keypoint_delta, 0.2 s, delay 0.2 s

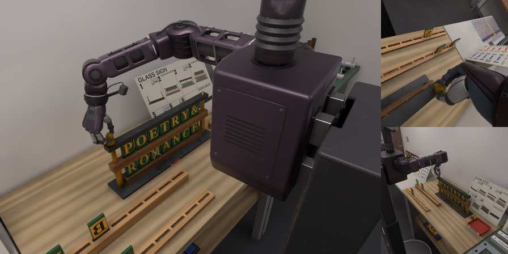R -259 486 646, 16 91 37, -37 40 -84, 19, tips 13 24 104, 20 54 105, 5 57 106, -8 35 47, -18 35 43. Base. Camera 729, -1 58 82, 100 1 0

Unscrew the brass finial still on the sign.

R544500503392507484441495510t500520493i499489497m500487495r500500501l500500500 B500500500
